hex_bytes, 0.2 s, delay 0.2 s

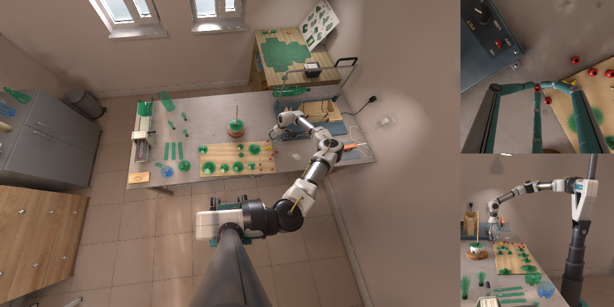R 347 1124 572, 0 100 0, -81 0 -59, 13, tips 0 -12 198, 11 7 199, -12 7 199. Base. Camera 1155, 0 93 37, 100 1 0

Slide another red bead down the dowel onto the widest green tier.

6DE8C7642800800800FF9800800800800800800800800800800800800
